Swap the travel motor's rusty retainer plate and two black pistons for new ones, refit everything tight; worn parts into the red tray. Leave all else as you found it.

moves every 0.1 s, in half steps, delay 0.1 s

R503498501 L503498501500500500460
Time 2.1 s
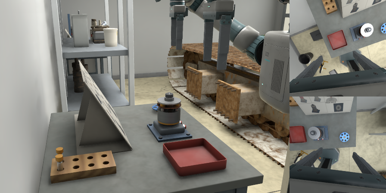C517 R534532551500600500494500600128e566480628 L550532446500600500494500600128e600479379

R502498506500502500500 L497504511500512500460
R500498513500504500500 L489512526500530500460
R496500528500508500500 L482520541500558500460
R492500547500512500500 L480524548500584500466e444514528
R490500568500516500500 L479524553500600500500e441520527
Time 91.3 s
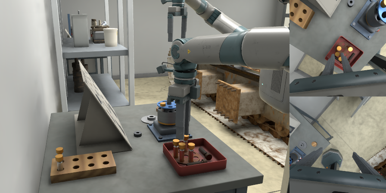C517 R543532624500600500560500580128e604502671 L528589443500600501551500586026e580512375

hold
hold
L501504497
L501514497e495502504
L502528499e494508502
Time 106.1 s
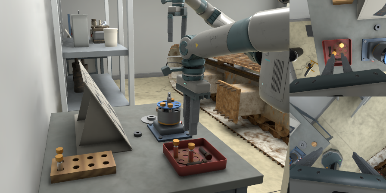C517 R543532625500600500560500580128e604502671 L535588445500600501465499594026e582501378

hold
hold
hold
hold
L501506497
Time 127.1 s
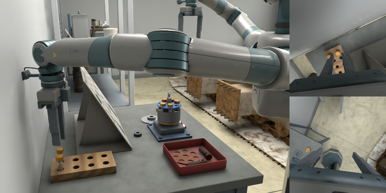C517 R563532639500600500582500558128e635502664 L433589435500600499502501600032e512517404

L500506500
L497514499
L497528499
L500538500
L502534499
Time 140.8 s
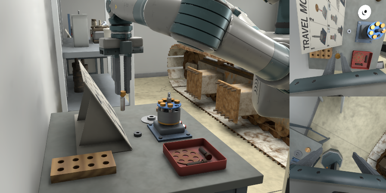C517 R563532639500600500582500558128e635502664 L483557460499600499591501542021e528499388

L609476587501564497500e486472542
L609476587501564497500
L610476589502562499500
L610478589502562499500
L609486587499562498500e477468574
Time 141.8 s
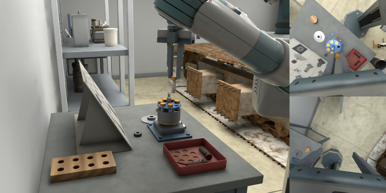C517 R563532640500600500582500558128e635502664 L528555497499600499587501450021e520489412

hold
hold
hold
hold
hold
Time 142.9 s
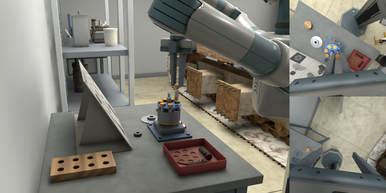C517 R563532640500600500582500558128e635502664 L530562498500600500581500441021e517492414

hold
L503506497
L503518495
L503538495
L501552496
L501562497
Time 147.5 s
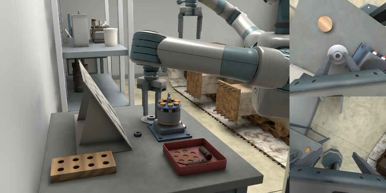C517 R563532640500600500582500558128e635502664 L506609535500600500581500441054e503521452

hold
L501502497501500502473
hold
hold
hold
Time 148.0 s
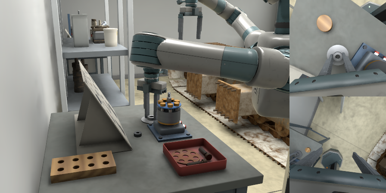C517 R563532640500600500582500558128e635502664 L506610535500600500581500441037e502522453

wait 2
L501474497
L503446497e505468496
L503416497e509450495
L505400494e512442490
L506392492e513442488
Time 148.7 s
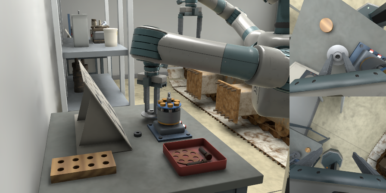C517 R563532640500600500582500558128e635502664 L506601535499600500581500441037e503517452

L507390489e514444485
L509392482e515444483
L512392477e518444478
L518394465e521442466
L527400454e522448455
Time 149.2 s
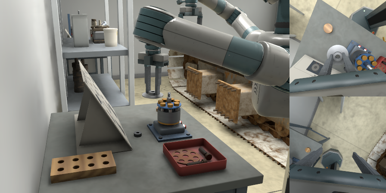C517 R563532640500600500582500558128e635502664 L508578532499600500581501441037e506504447

L537422432e520458437
L546446414e519472421
L552474398e519484406
L555490395e518496404
L550500405e517502415
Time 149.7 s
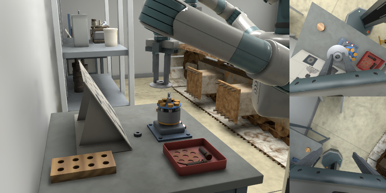C517 R563532639500600500582500558128e635502664 L516565515499600500581501441037e511495432

L541502424499500498500e514504433
L525502454e508504460
Le503502484
L505500494
hold
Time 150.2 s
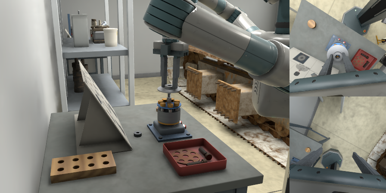C517 R563532639500600500582500558128e635502664 L523565503500600500581500441037e514495419

hold
L501502497
L501508497
L501520497
L501528497
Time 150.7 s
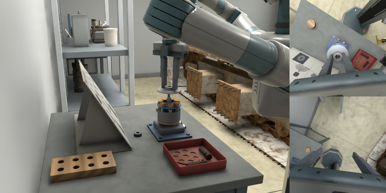C517 R563532639500600500582500558128e635502664 L523567503500600500581500441037e514496419

L501534497
L501536497
L503532497
L503526497
L501518497
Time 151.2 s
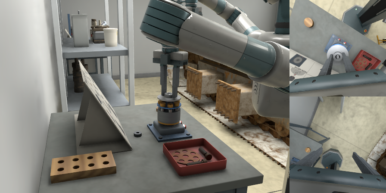C517 R563532639500600500582500558128e635502664 L523575503500600500581500441038e512500419

L501512497
hold
hold
hold
L501500497500500500510
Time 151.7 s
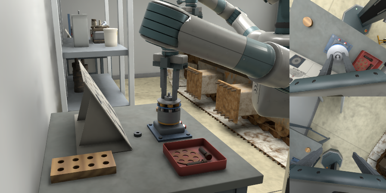C517 R563532639500600500582500558128e635502664 L523577503500600500581500441037e511502419

L501498497500500500508
hold
hold
L501486497
L501464497e510476497
L488444495500496500500
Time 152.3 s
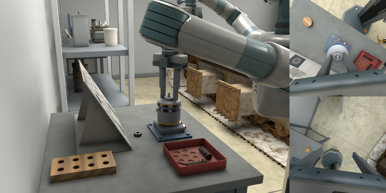C517 R563532640500600500582500558128e635502664 L523577503500600500581500441045e511502419

L469434487500494500500
L442454481500490500500
L421494475500488500500
L409536472500488500503
L407560470500488500500
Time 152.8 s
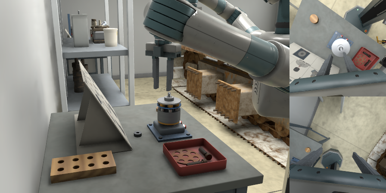C517 R563532640500600500582500558128e635502664 L514567501500600500584500445045e514498416

L416576472501488502500e487550485
L428586477501486502500e486552490
L442598481501486502500e486554494
L455606485501488502500e484560501
L472602490501490502500e485556500
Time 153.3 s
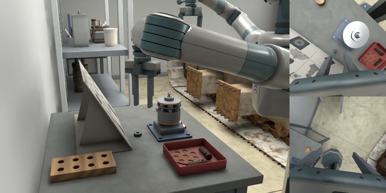C517 R563532640500600500582500558128e635502664 L496584496501600500589499454048e511510412

L486588494501492502500
L494560495501494502500
L499530498
hold
hold
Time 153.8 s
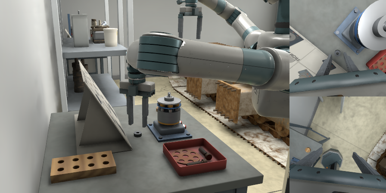C517 R563532639500600500582500558128e635502664 L491602495500600500591500459048e509519412

hold
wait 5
L502506499
L500514500
L502528499
L501538497
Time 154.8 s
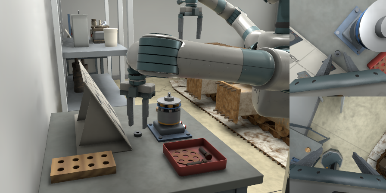C517 R563532640500600500582500558128e635502664 L491603495500600500591500459048e508520412

L501540497
L501534497
L501524497
L501514497
L501506497
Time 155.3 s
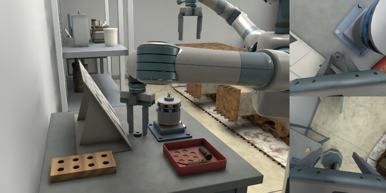C517 R563532640500600500582500558128e635502664 L492611495500600500591500459048e507525413

L501502497500500500471
hold
hold
hold
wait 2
L501472497500488500500e503480501
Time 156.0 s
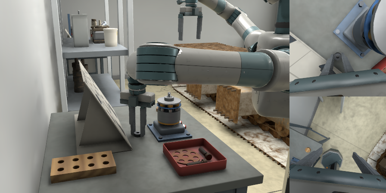C517 R563532640500600500582500558128e635502664 L492612495500600500591500459030e507525413

L502444499500472500500
L504416499500440500500
L506406500500412500500
L508402500500392500500e514438498
L510402499500386500500e516432503
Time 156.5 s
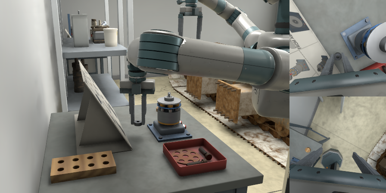C517 R563532640500600500582500558128e635502664 L492598495500600500600500498030e509518412

L513404500500384500500e518430505
L518404503500384500500e519432507
L525406505500384500500e521432508
L532408507500384500500e524430509
L542416508500384500500e526430511
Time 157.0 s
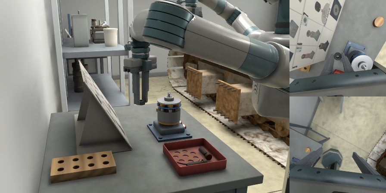C517 R563532640500600500582500558128e635502664 L495576496499600500565501576030e513502413

L554424512499384498500e529428514
L570440516499384498500e530430516
L581456519502384499500e531432520
L588476521500384500500e532434521
L590492520502386499500e531438526
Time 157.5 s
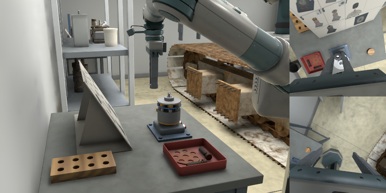C517 R563532640500600500582500558128e635502664 L509563500500600499481500598030e520486416

L579516517501398497500e524452530
L561530512502416499500
L535526506502446499500
L515512502500474500500
hold
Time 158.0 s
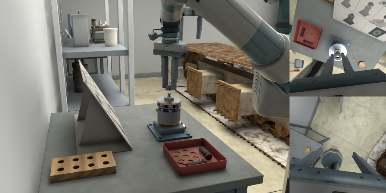C517 R563532640500600500582500558128e635502664 L523566503500600500426500567030e526475421

hold
hold
L501498496500468500500
L500500494500440500500
L501504496500444500500
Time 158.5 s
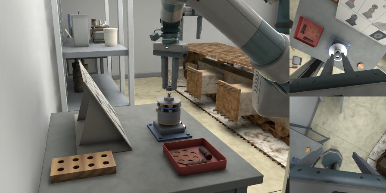C517 R563532640500600500582500558128e635502664 L523567503500600499419501558030e526475422

L501508497
L501514497503490501500
L501518497
L501518497
L501516496500500500500
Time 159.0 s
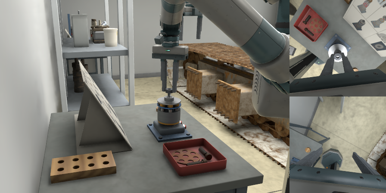C517 R563532640500600500582500558128e635502664 L523569503500600500409500541030e527473422

L501514497
L501510497
L501506497
hold
hold
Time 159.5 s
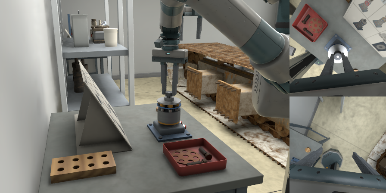C517 R563532640500600500582500558128e635502664 L523572503500600500409500541030e526474423

L501500497500548500500e487516500
L501500497500596500500
L501500497500630500500
L504500499500638500500e469552489
L503500497500640500500
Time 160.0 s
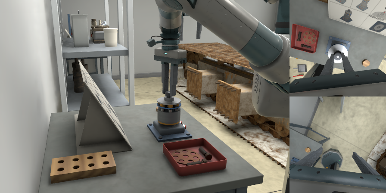C517 R563532640500600500582500558128e635502664 L523572503500600500445500583030e523479422

L503500497500640500500e473548494
L503500497500642500500
L503500497500642500500e476546497
L503500497500640500500
L503500497500640500500
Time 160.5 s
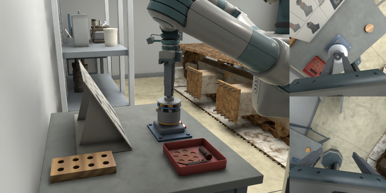C517 R563532640500600500582500558128e635502664 L523572503500600500548500588030e517489419

L503500497500640500500e481542500
L503500497500640500500
L503500497498640501500
L503500495498640501500e482540503
L503500495500642500500
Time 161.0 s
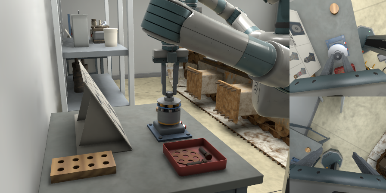C517 R563532640500600500582500558128e635502664 L523572503500600500600500500030e513499419

L501500496500642500500e486538502
L501500496500640500500
L501500497500640500500
L501500497500640500500e487536506
L501500497500640500500
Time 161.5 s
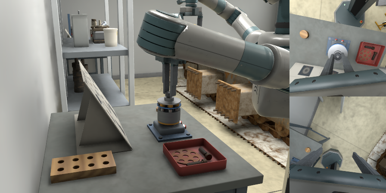C517 R563532640500600500582500558128e635502664 L523572503500600500547500412030e510507419

L501500497500640500500
L501500497500640500500e489534505
L501500497500640500500
L502500499500642500500
L502500499500642500500e490534509
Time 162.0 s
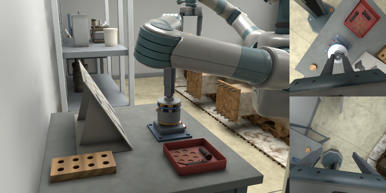C517 R563532639500600500582500558128e635502664 L523572503500600500445500417030e507514420

L502500499500634500500
L502500499500592500500
L502500499500546500500
hold
hold
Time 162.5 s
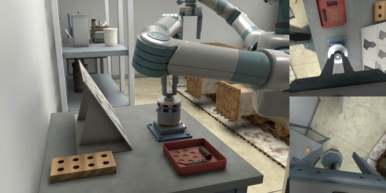C517 R563532639500600500582500558128e635502664 L523572503500600500403500475030e506520421

hold
L502500499500496500510
L502498499500486500508
L502498499500448500500
L502498499503408501500e506476494
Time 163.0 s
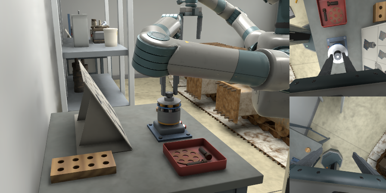C517 R563532640500600500582500558128e635502664 L523573503500600499405500470038e506520422

L501498497501378502500
L501498497500368500500
L501498497500366500500e508470493
L501498497500366500500
L501498497501366502500
